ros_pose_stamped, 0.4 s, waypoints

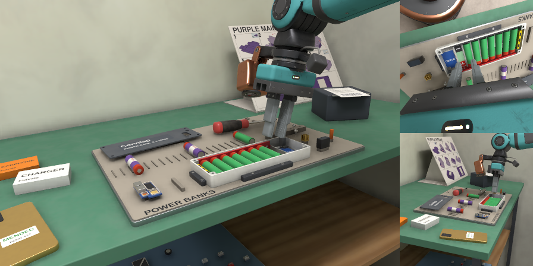R 444 21 913, 1 24 -97, 5 97 24, 22. Camera 25 431 1106, 82 -47 -32, -51 -86 -5
pose: {position: {x: 0.4435, y: 0.0208, z: 0.9133}, orientation: {x: 0.025, y: 0.993, z: 0.119, w: 0.003}}
gripper: {position: 0.0221}

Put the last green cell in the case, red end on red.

pose: {position: {x: 0.5329, y: 0.0156, z: 0.9154}, orientation: {x: 0.025, y: 0.993, z: 0.119, w: 0.002}}
